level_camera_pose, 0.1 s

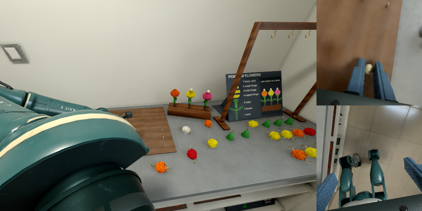R 380 124 -5, 0 100 0, 58 0 -82, 110. L -112 456 386, 57 82 9, 15 0 -99, 15. Base. Head 55 32. Camera 498, 0 54 84, 100 0 0
R595531249500600500558500418110 L472614347557582509515500401015 B500500500 E500500

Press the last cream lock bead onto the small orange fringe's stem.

L477606354557581511518500402000
